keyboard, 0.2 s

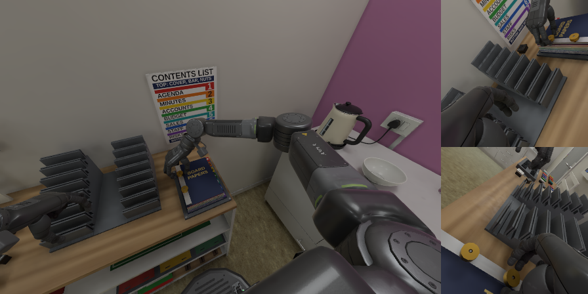R -167 498 381, 0 100 -1, -92 0 -39, 32, tips 15 23 124, 24 70 125, 6 70 125, -10 40 66, -22 39 59. L -390 415 155, 0 100 0, -10 0 -99, 62, tips 15 -8 124, 24 -85 125, 6 -85 125, -10 -41 66, -21 -39 60. Base. Camera 577, 1 67 74, 100 -1 0

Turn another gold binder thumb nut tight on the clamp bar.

R> d11 s8
